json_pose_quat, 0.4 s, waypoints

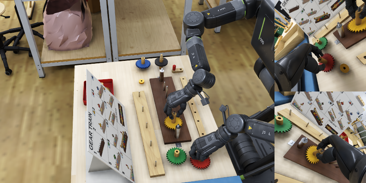R 478 112 72, 3 -1 -100, 100 -1 3, 11, tips 14 34 124, 24 59 125, 6 61 125, -10 42 56, -22 42 51. L 413 318 57, 0 0 -100, -100 0 0, 29, tips 15 -25 124, 24 -68 126, 6 -69 125, -10 -40 66, -21 -39 60. Base. Camera 739 968 1084, -8 -71 -70, -99 13 -2
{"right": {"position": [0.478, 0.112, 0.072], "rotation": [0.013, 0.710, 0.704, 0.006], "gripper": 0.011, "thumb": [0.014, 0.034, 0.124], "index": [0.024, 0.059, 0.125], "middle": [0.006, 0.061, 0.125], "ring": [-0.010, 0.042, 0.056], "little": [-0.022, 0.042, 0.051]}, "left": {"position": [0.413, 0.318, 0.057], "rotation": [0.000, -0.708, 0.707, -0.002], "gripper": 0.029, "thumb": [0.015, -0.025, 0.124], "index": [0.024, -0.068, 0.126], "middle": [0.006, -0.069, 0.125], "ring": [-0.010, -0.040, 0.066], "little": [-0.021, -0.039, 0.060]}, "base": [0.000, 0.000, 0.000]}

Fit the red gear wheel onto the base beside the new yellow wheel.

{"right": {"position": [0.478, 0.113, 0.073], "gripper": 0.013, "thumb": [0.014, 0.033, 0.124], "index": [0.024, 0.061, 0.125], "middle": [0.006, 0.062, 0.125], "little": [-0.021, 0.041, 0.052]}, "left": {"position": [0.414, 0.318, 0.057], "gripper": 0.013, "thumb": [0.015, -0.031, 0.124], "index": [0.024, -0.060, 0.126], "middle": [0.006, -0.061, 0.125]}}
